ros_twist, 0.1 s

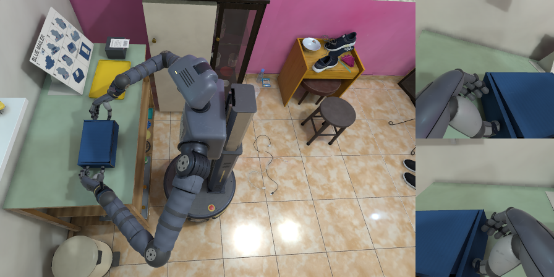R 536 -112 106, 5 63 -78, 100 -6 1, 51, tips 12 15 124, 21 81 126, 4 81 125, -13 81 122, -28 83 109. L 532 143 61, 7 -87 -50, -100 -8 1, 53, tips 16 -12 125, 22 -79 125, 4 -80 125, -12 -81 121, -27 -82 109. Base. Camera 88 562 1184, -8 -47 -88, -100 1 8

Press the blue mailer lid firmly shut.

right_twist: {linear: {x: 0.000, y: -0.030, z: -0.095}, angular: {x: 0.24, y: -0.01, z: -0.01}}
right_gripper: {position: 0.049}
right_thumb: {thumb_x: 0.000, thumb_y: 0.000, thumb_z: 0.000}
right_index: {index_x: 0.000, index_y: 0.000, index_z: 0.000}
right_middle: {middle_x: 0.000, middle_y: 0.000, middle_z: 0.000}
right_ring: {ring_x: 0.000, ring_y: 0.000, ring_z: 0.000}
right_little: {little_x: 0.000, little_y: 0.000, little_z: 0.000}
left_twist: {linear: {x: 0.002, y: -0.024, z: 0.002}, angular: {x: 0.07, y: -0.01, z: -0.02}}
left_gripper: {position: 0.053}
left_thumb: {thumb_x: 0.000, thumb_y: 0.000, thumb_z: 0.000}
left_index: {index_x: -0.009, index_y: -0.010, index_z: -0.002}
left_middle: {middle_x: 0.000, middle_y: 0.000, middle_z: 0.000}
left_ring: {ring_x: 0.000, ring_y: 0.000, ring_z: 0.000}
left_little: {little_x: 0.000, little_y: 0.000, little_z: 0.000}
cmd_vel: {linear: {x: 0.000, y: 0.000}, angular: {z: 0.00}}
